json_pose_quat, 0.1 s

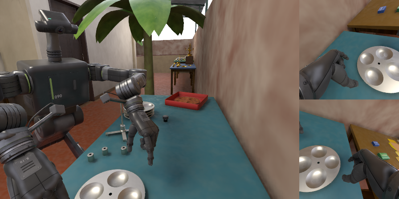R 626 -293 92, 2 20 -98, 99 -13 -1, 33, tips 15 16 126, 15 83 129, 6 44 69, -10 40 62, -21 40 56. L 655 -66 91, -2 -20 -98, -99 13 0, 56, tips 15 1 124, 15 -95 126, 6 -44 74, -10 -40 66, -22 -39 59. Base. Camera 943 -390 407, -57 77 -30, 81 59 -3
{"right": {"position": [0.626, -0.293, 0.092], "rotation": [0.070, -0.748, -0.656, -0.076], "gripper": 0.033, "thumb": [0.015, 0.016, 0.126], "index": [0.015, 0.083, 0.129], "middle": [0.006, 0.044, 0.069], "ring": [-0.010, 0.040, 0.062], "little": [-0.021, 0.040, 0.056]}, "left": {"position": [0.655, -0.066, 0.091], "rotation": [0.077, 0.656, -0.747, 0.069], "gripper": 0.056, "thumb": [0.015, 0.001, 0.124], "index": [0.015, -0.095, 0.126], "middle": [0.006, -0.044, 0.074], "ring": [-0.010, -0.040, 0.066], "little": [-0.022, -0.039, 0.059]}, "base": [0.000, 0.000, 0.000]}

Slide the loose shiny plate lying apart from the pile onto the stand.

{"right": {"position": [0.623, -0.292, 0.052], "rotation": [0.069, -0.747, -0.656, -0.076], "gripper": 0.056, "thumb": [0.015, -0.001, 0.125], "index": [0.015, 0.095, 0.126], "middle": [0.006, 0.044, 0.074], "ring": [-0.010, 0.040, 0.065], "little": [-0.021, 0.039, 0.059]}, "left": {"position": [0.653, -0.065, 0.052], "rotation": [0.078, 0.656, -0.748, 0.070], "thumb": [0.015, 0.002, 0.124], "middle": [0.006, -0.044, 0.075], "little": [-0.021, -0.039, 0.059]}}
